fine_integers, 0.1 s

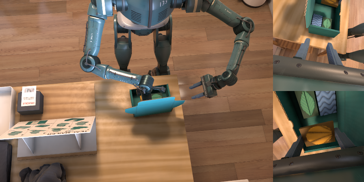R 445 -38 858, 0 0 -100, 100 8 0, 80. L 458 216 918, 3 -71 -70, -100 -5 1, 45. Base. Camera 965 -156 2323, -36 5 -93, 8 100 2
44520,-3760,85824,-21303,-23037,13,7981,45805,21559,91764,18105,-17112,7503,4517,0,0,0

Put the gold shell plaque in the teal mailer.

44557,-3892,85869,-21288,-23014,-84,7485,45764,21478,91788,18103,-17110,7503,4517,-6,-11,-1
